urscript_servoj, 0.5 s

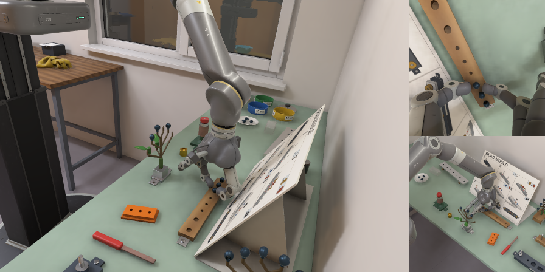R joints -16 84 -39 70 -106 -54 10, 691 -77 22, 0 0 -100, -82 58 0, 20, tips 0 -23 158, 30 125 157, 0 20 160, -30 125 157. Torso joints 941. Camera 796 -663 494, -22 86 -46, 95 29 9
servoj([-0.2828, 1.4646, -0.6821, 1.2304, -1.8422, -0.9410, 0.1801])
rq_move(221)
set_thumb([0.000, -0.023, 0.158])
set_index([0.030, 0.125, 0.157])
set_middle([0.000, 0.020, 0.160])
set_ring([-0.030, 0.125, 0.157])
set_torso([0.941])

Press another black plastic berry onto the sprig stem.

servoj([-0.2791, 1.4761, -0.6798, 1.2204, -1.8400, -0.9357, 0.1787])
rq_move(222)
